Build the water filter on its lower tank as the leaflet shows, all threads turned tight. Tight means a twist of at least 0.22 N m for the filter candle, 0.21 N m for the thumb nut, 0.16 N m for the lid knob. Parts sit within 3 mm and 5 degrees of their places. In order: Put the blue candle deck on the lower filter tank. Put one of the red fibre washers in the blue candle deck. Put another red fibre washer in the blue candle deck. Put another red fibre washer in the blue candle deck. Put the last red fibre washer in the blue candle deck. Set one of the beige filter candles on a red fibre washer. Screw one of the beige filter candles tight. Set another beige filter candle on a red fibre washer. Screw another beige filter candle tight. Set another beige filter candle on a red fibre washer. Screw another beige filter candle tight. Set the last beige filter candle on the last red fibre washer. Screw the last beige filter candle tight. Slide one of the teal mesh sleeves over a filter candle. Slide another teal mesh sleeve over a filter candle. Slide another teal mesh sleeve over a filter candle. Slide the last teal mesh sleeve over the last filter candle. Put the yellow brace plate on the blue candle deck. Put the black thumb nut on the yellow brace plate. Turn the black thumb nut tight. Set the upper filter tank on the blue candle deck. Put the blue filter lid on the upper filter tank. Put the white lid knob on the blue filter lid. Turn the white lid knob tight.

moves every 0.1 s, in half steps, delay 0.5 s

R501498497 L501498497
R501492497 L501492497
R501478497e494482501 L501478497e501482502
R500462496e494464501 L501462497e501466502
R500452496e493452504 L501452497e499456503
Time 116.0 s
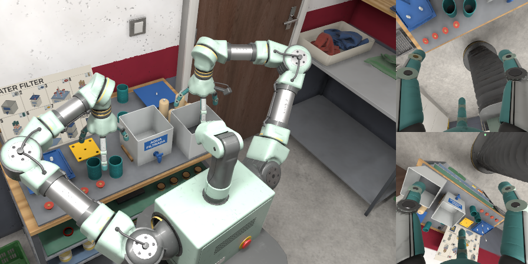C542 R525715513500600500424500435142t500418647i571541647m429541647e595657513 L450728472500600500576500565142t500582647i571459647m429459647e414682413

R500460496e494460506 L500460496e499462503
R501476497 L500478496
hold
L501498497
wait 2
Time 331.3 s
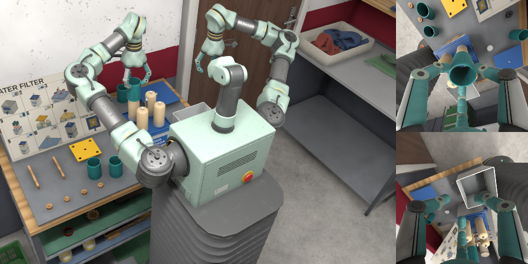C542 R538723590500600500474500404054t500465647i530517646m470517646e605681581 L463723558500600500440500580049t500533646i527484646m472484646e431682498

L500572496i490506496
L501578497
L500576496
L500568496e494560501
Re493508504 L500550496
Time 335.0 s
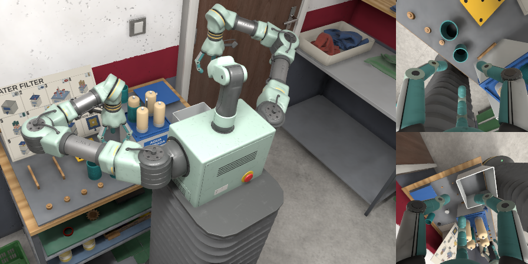C542 R538723590500600500474500404054t500465647i530517646m470517646e605682581 L450762515500600500470500595064t500540646i535480646m465480646e405711461

hold
hold
hold
L502496499
L503496501
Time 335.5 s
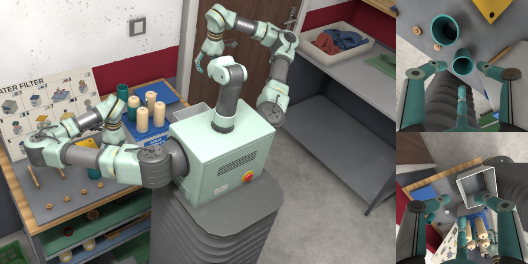C542 R538723590500600500474500404054t500465647i530517646m470517646e605682581 L449780514500600500471500596064t500540646i535480646m465480646e406721459

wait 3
L501516497
L501534497m501500500
L501542497t500496499i495503499m505503499
L502536499t500500501i500500501m501500500
L502530499t500497500i496503500m504502500
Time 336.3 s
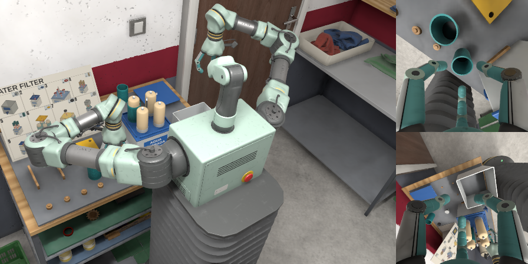C542 R538723590500600500474500404054t500465647i530517646m470517646e605682581 L450780514500600500471500596064t500540646i535480646m465480646e406721459

L501524497t500498501
L501516497t500490500i491505500m508505500
Lt500497499i496502499m504502499
Lt500498500i498501500m502501500
L501498497500502500500t500497499i497502499m503502499
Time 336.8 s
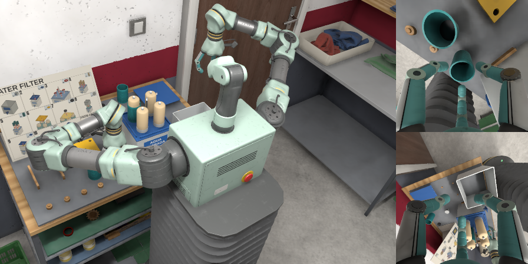C542 R538723590500600500474500404054t500465647i530517646m470517646e605682581 L450787514500600500471500596060t500538646i533481646m468481646e407725459

Lt500493499i493504498m507504498
L499492498t500490497i488507496m512507496
L499466498
L499434498
L502400499
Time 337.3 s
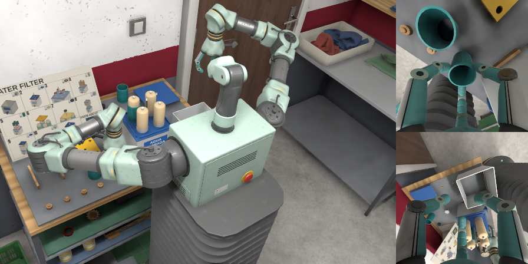C542 R538723590500600500474500404054t500465647i530517646m470517646e605682581 L450790514500600500471500596051t500534646i529484646m471484646e407727459

L503380498
L502368499
L502368499
L503368501
L509370506
